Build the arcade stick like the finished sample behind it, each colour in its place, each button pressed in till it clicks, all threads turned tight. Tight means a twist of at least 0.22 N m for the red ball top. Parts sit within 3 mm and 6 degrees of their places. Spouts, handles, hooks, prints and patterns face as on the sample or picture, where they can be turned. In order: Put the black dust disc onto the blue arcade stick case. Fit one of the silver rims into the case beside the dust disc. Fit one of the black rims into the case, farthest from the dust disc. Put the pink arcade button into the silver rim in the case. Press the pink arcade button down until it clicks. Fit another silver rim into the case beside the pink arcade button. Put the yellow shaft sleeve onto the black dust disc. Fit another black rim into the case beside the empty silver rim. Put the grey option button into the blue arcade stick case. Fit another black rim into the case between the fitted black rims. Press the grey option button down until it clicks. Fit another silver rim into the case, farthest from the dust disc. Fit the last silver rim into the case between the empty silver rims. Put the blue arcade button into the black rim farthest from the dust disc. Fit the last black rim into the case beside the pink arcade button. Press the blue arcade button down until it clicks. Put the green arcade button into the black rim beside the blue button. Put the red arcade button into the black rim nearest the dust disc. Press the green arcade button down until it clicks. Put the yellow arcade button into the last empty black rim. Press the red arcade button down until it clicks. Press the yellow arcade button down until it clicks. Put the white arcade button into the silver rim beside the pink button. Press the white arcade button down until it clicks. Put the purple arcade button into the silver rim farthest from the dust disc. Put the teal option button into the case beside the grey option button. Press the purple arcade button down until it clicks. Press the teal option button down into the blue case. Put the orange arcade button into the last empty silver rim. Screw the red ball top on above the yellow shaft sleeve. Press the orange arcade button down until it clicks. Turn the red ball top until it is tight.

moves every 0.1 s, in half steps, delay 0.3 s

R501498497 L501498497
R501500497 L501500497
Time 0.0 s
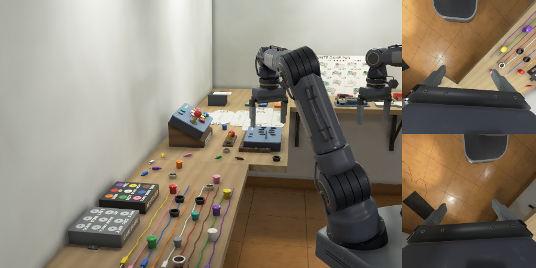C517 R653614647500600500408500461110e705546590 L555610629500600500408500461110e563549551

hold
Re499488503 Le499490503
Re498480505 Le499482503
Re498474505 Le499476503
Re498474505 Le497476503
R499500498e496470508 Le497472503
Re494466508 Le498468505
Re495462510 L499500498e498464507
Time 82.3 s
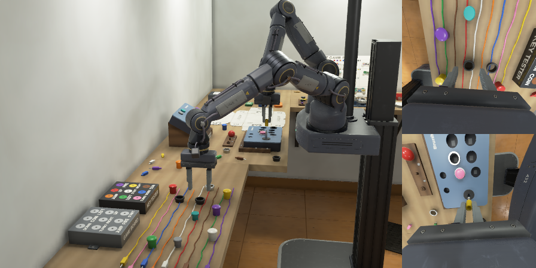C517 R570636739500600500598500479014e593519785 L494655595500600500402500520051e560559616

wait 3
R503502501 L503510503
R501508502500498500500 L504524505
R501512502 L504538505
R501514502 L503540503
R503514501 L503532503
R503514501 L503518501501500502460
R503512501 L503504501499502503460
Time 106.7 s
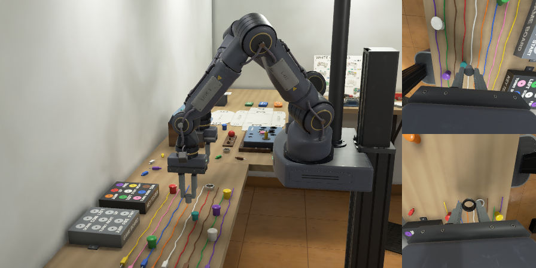C517 R497645636499600500598500479033e533537682 L487647566500600499402500520023e533528548

R558484601 L523490609
R556486601 L523490610
R555488599 L521492609
R556490601 L521494611
R555492599 L523496609
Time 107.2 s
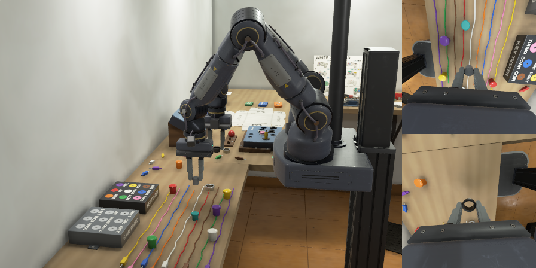C517 R512640662500600500598500480033e546525701 L492644594500600499402500520023e529524561

R557492599 L523496609
R557494597 L520498607
R555496597 L521500611
R550498591 L523500610
R542500572 L523500609
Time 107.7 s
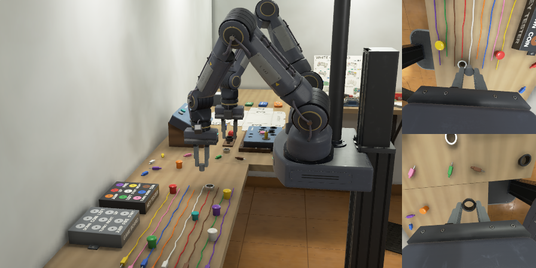C517 R526638688500600500598500480033e564519715 L497643622500600499402501520023e524525578

R530500551 L521502605
R519500530 L520504601
R509498514 L517504593
L515504573
R502498499 L512504553
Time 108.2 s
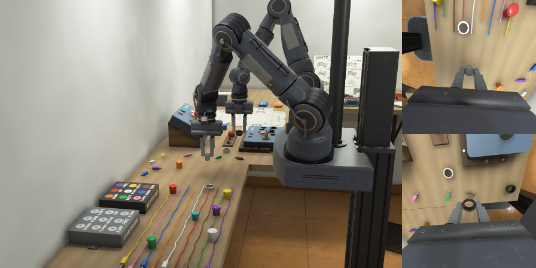C517 R537638707500600500598500480033e579516722 L503644651500600499402501520023e521529598

L509502531
L503498516
L501498504
hold
hold
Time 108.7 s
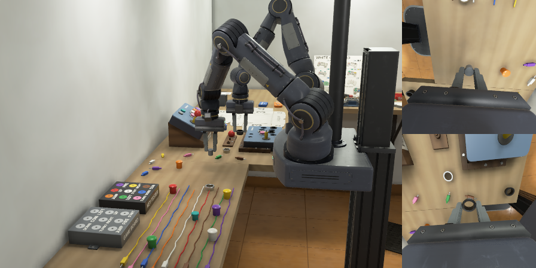C517 R537638708500600500598500480033e580515723 L506645666500600499402500520023e521533611

hold
hold
R501500496 L500500494
hold
R501498496
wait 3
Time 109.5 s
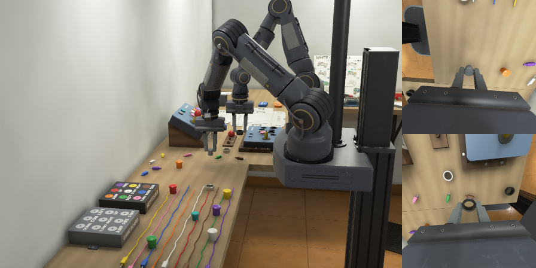C517 R537638708500600500598500480033e580515723 L505645666500600500402500520023e521533611

B495495500
B485485500
B474474500
L510496503 B470470500
B473473500
B484483500
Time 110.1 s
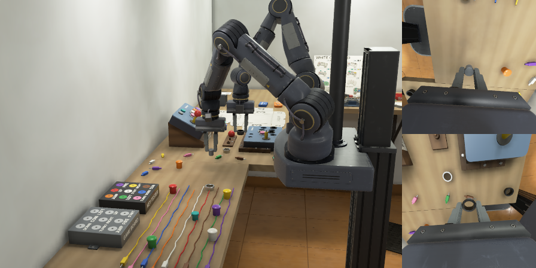C517 R539638709501600500598500480033e583515724 L507645667501600500402501520023e524533612

B494492500
B498490500
B496480500
B493467500
B490457500
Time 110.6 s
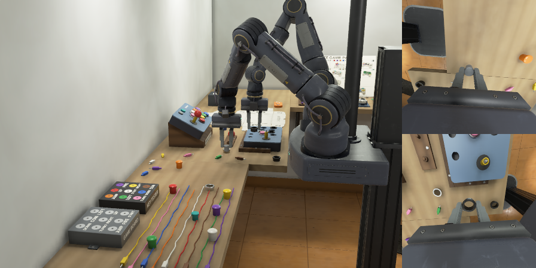C517 R553638718500600500598500479033e595515733 L521645677500600499402500520023e537533621

B488448500
B486441500
B486437500
B485433500
B485434501
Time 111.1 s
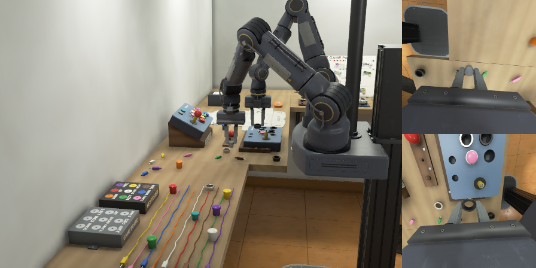C517 R560638734500600500598500480033e603515750 L528645693500600500402500520023e544533638

B484433501
B486438500
B487443500
B489451500
B491459500
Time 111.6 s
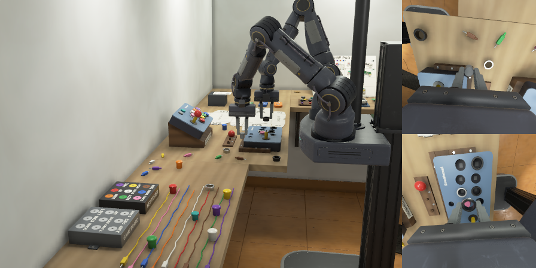C517 R575638766500600500598500480033e617515781 L543645725500600500402500520023e559533669

B493470500
B495482500
B498493500
hold
hold
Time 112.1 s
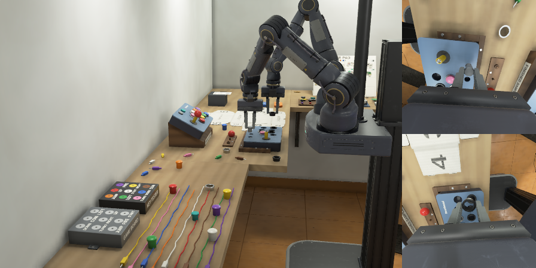C517 R585638789500600500598500480033e627515804 L553645747500600499402500520023e569533692

hold
hold
hold
hold
hold
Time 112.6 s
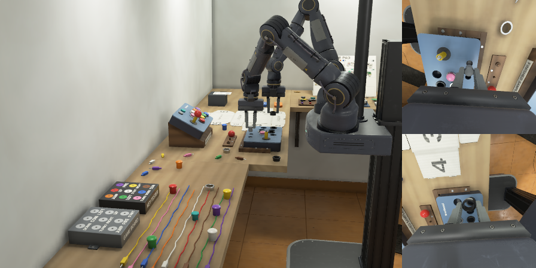C517 R585638790500600500598500480033e628515805 L554645749500600500402501520023e569533693

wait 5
L501504496
L497512492
L497520492
L501522496
L501518497
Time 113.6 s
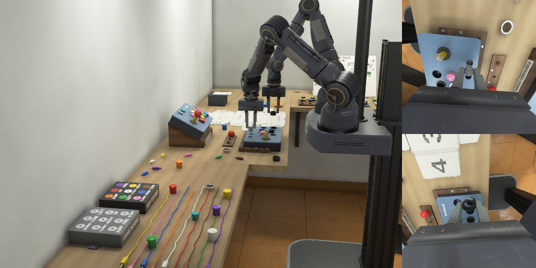C517 R586638790500600500598500480033e628515805 L554646748500600500402500520023e569534693

L501514497
L501512497
L501512497
L502514499
L502516499
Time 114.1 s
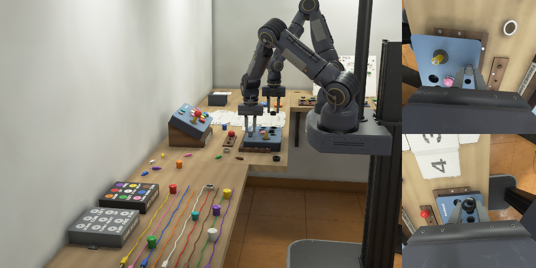C517 R586638790500600500598500480033e628515805 L553651748500600500402501520023e568536695

L501518497
L501516497
L501510497
hold
hold
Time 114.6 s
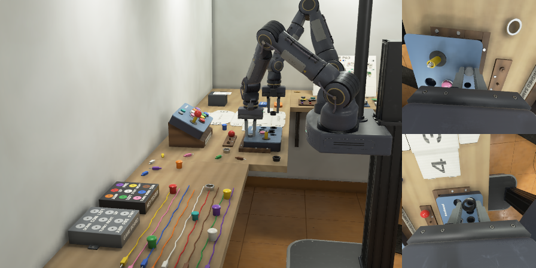C517 R586638790500600500598500480033e628515805 L553655748500600500402500520023e567538697

L501504497500500500510
L501504497500500500509
hold
hold
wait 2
L499498498
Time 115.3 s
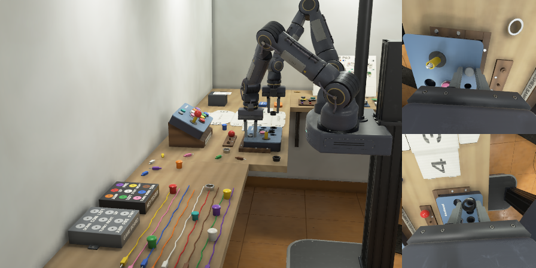C517 R586638790500600500598500480033e628515805 L553656748500600500402500520031e567539697

L499490498
L500484500
L502482499
L501486497
L503492497
hold
L502498499
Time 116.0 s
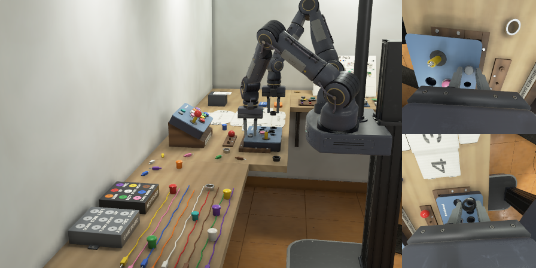C517 R586638790500600500598500480033e628515805 L553654748500600500402500520032e567538696

L499498498501500502469
hold
hold
hold
hold
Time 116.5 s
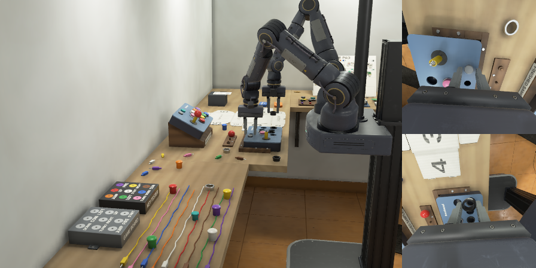C517 R586638790500600500598500480033e628515805 L553653748500600500402500520032e568537696

hold
hold
hold
L502504499
L502514499
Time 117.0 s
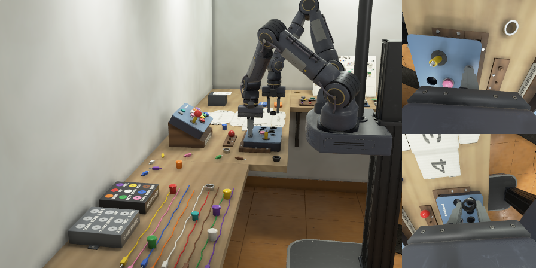C517 R586638790500600500598500480033e628515805 L553653748500600500402500520000e568537696

L502522499
L503526497
L503530497
hold
hold
hold
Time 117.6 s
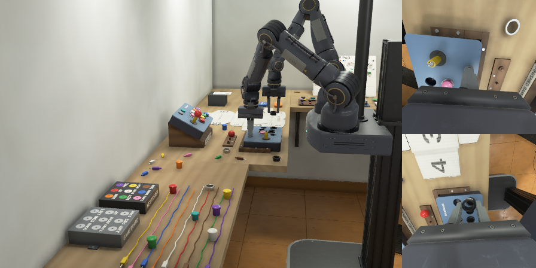C517 R586638790500600500598500480033e628515805 L553654748499600500402499520000e567538697

hold
R497504486 L503518497
R495510472 L502502495
R490520453 L500478487
R489526438 L494456477500500500540
R491528437 L484456453502500499540
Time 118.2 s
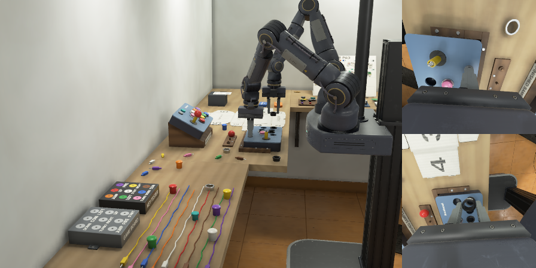C517 R585639788500600500598500480033e627516805 L553654748499600500402499520000e567538697

R493526449 L475474426502500499540
R495518468 L465486404500500500540
R497508484 L460490397500500500535
R500502494 L461494393
L460496389
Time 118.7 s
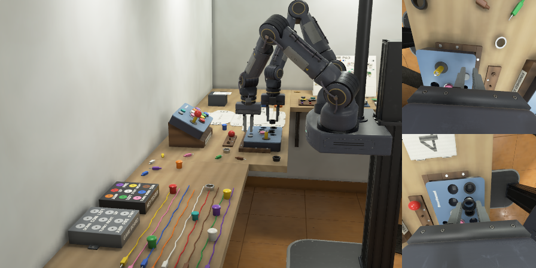C517 R583646776500600500598500480033e614519801 L549647736500600500402500520024e568532687

L458498392
L458498392
L459500394
L458502392
L459504394
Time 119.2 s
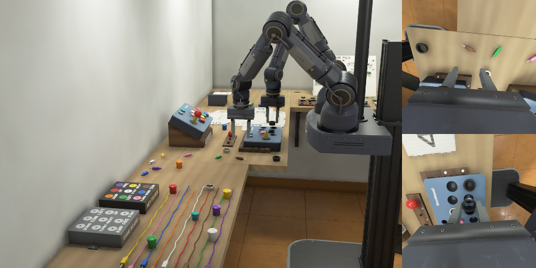C517 R582646774500600500598500480033e611520800 L538646709500600501402500520051e568529667

L462504395
L462506395
L458506392
L459508394
L460510395
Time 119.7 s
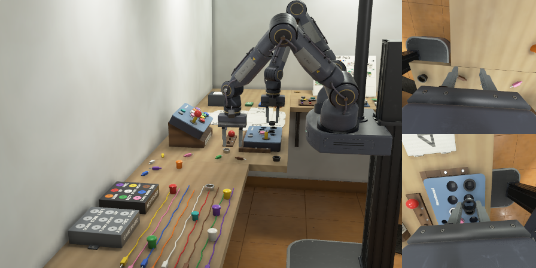C517 R582646774500600500598500480033e611520800 L527646682500600501402500520051e569531650

L462512395
L460512395
L459514394
L460516397
L464516400
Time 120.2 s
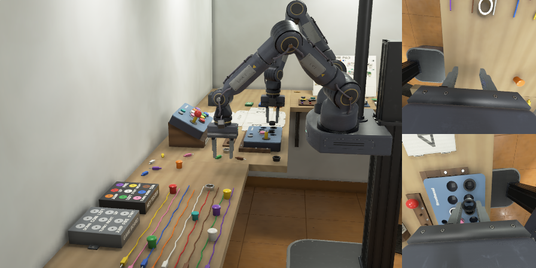C517 R582646774500600500598500480033e611520800 L516649654500600501402500520051e570536636

L466516406
L472514425
L479510446
L487504469
L495500487
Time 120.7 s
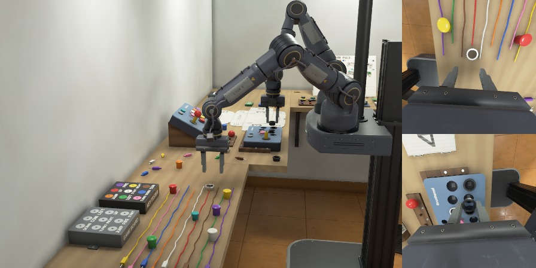C517 R582646774500600500598500480033e611520800 L506654628501600501402500520051e568546626

L501498496
hold
hold
hold
hold
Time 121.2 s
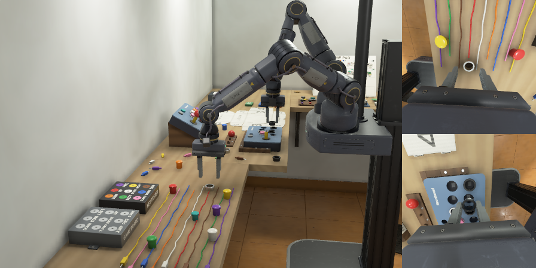C517 R582646774500600500598500480033e611520800 L503655622500600501402500520051e567551623

hold
R503500503 L502498506
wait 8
R501506502 L503510501
R501512502 L503524503498500501500
R501520502 L503538503
R501522502 L501542504
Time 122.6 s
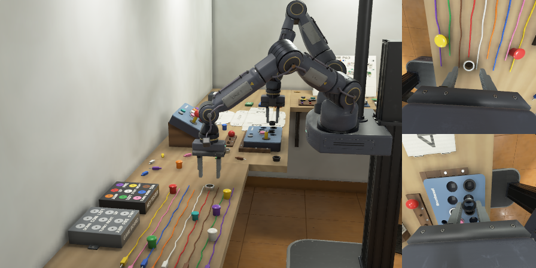C517 R582647774500600500598500480033e611520800 L503655623500600500402500520051e567551624

R502520499 L503532501
R502514499 L503518501500500500460
R503512501 L503504501500500500460
R503512501 L503500501500500500460
R503512501
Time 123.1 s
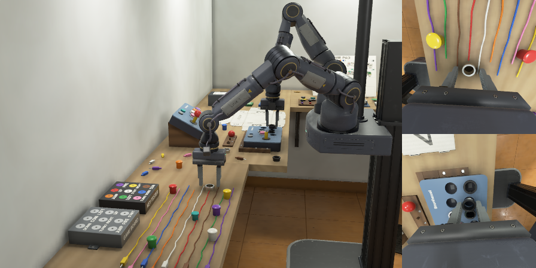C517 R582651775500600500598500480033e606522799 L503664623500600500402500520051e565556624

R503514501 L503498501500500500460
R501516502 L503498501500500500466
R501520502 L501498502
hold
R503510501
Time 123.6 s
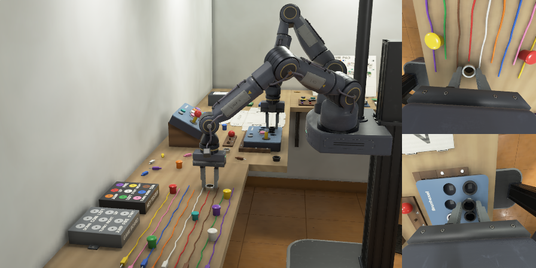C517 R582654774500600500598500480033e604524797 L504664623500600500402500520033e564556624

hold
hold
R503506501500500500510
R503506501500500500505
hold
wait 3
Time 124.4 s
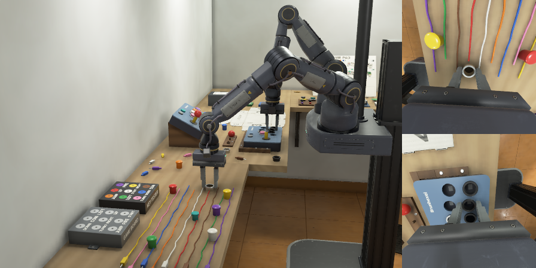C517 R582656774500600500598500480033e602525797 L503665623500600500402500520032e564556624

hold
R507498502
R507490502
R503486501
R500486500
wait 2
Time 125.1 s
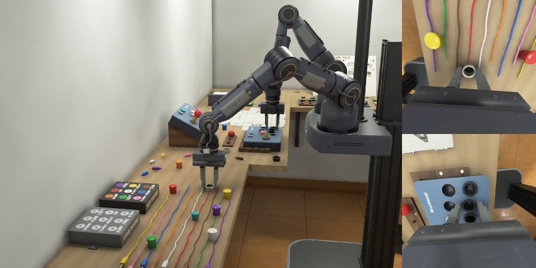C517 R582655775500600500598500480038e603524797 L503665623500600500402500520032e564556624

hold
R503500501500500500478
hold
hold
hold
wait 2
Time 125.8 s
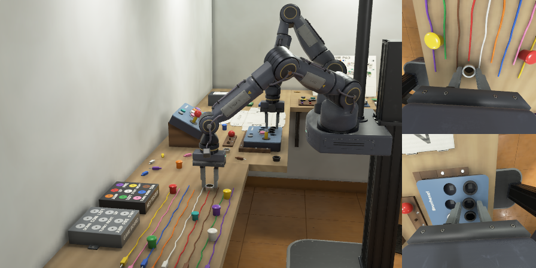C517 R582653775500600500598500480038e604523798 L503664623500600500402500520032e564556624

R502504499
R502512499
R503518501
R503522501
R503524501
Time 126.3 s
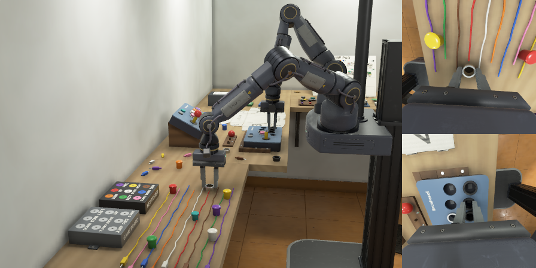C517 R582654774500600500598500480016e604524798 L503664623500600500402500520032e564556624

R503526503
hold
hold
R503512503 L501486502
R501498504 L501470504
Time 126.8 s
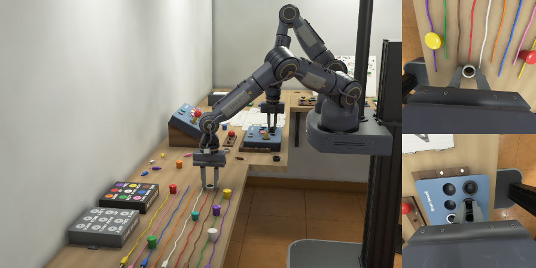C517 R582655774500600500598500480016e602524797 L504665623500600500402500520032e564556624

R502474512 L506452511
R501452523500500500534 L513444521
R500450549 L525452547
R496462575 L531470572
R493472597 L538480593
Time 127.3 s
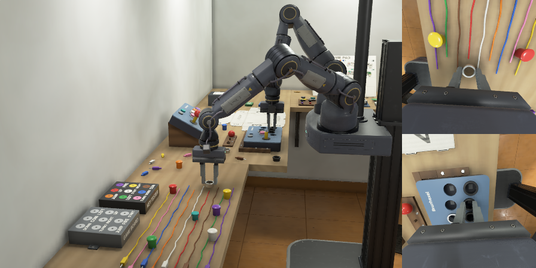C517 R581653775500600500598500480016e605523799 L503660624500600500402500520032e566553624

R493476604 L543484599
R494482606 L545484601
R493484608 L547484600
R493488608 L546486603e504472537
R492492606 L545488601
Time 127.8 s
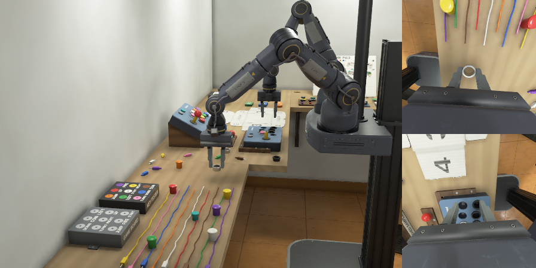C517 R580643794500600500598500480050e622520809 L511652642500600500402500520032e569541631

R493496602 L546488603
R494500593 L545488601
R496500573 L545490601
R497502552 L545490601
R498500530 L546492603
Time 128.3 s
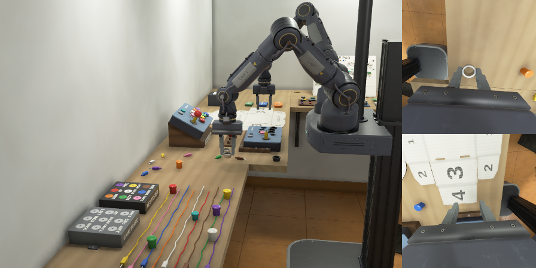C517 R578641822500600500598500480050e629522816 L523648668500600499402500520032e570533642

R501500515 L546492603
R501498504 L545492601
L546492603
L546494603
L543496601
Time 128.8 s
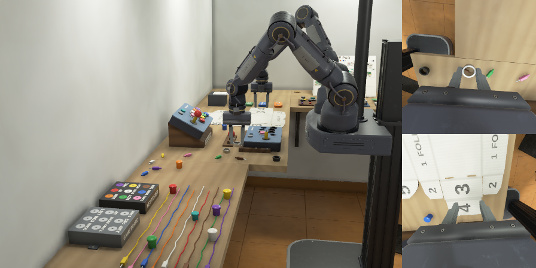C517 R577641835500600500598500480050e629525820 L534646695500600499402500520032e569529656

L545496601
L545496601
L545498601
L545498599
L546498603
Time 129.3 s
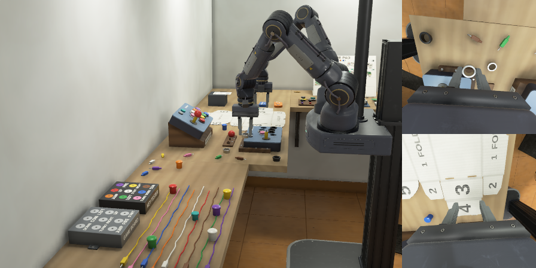C517 R577641835500600500598500480050e629525820 L546645722500600499402500520032e569529674

L545498601
L545500599
L544500597
L545500599
L545502599
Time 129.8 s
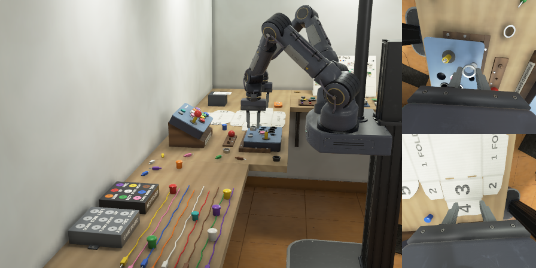C517 R577641835500600500598500480050e629525820 L557645749500600499402500520032e571532694

L543504595
L540506586
L532504569
L523504549
L514502527
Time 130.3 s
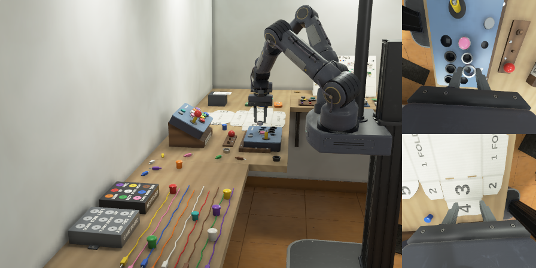C517 R577641835500600500598500480050e629525820 L569645775500600499402501520032e577539713

L506500513
hold
L502498499
hold
hold
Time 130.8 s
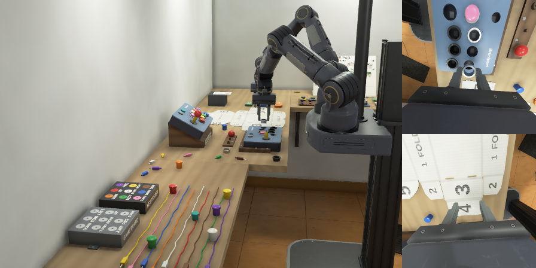C517 R577641835500600500598500480050e629525820 L574647787500600500402500520032e581544722

hold
hold
R501498496 L500500494
hold
hold
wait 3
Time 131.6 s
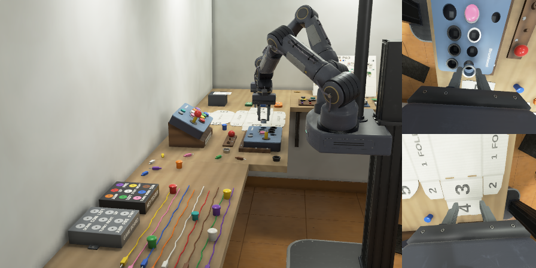C517 R577641835500600500598500480050e629525820 L574647786500600500402500520032e581544722

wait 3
L503504497
L503512497501500502500
L503518497
L503520497
L501518497
L501516497
L502512499
L502510499
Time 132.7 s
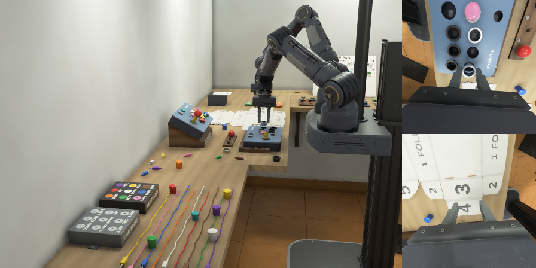C517 R577641835500600500598500480050e629525820 L574650786500600500402500520032e581546723

L501510497
L501514497
L501516497
L501520497
L501518496
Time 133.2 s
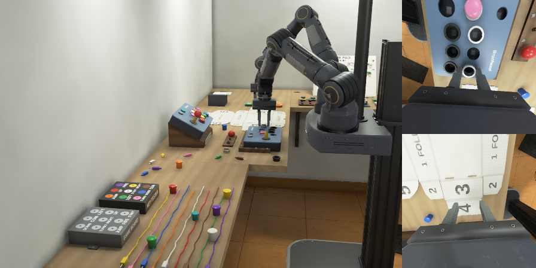C517 R577641835500600500598500480050e629525820 L574654786500600500402500520032e581548724

hold
hold
hold
L502508495500500500510
L502506495500500500506
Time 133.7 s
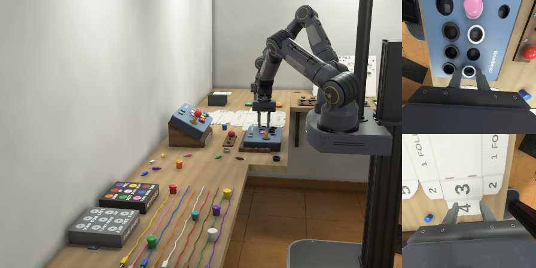C517 R577641835500600500598500480050e629525820 L574656786500600500402500520032e580549725

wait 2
L503506497
hold
L503500497
L503492497
L503486497
L501482497
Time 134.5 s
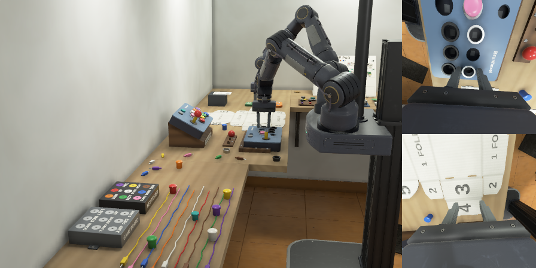C517 R577641834500600500598500480050e629525820 L574656786500600500402500520038e580549725

L501486497
hold
hold
L501500497500500500478
hold
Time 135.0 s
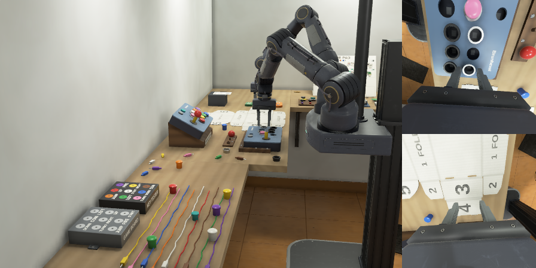C517 R577641835500600500598500480050e629525820 L574653786500600500402500520038e580547724

L501498497
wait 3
L501500497
L501510497
L501522497
L501528497
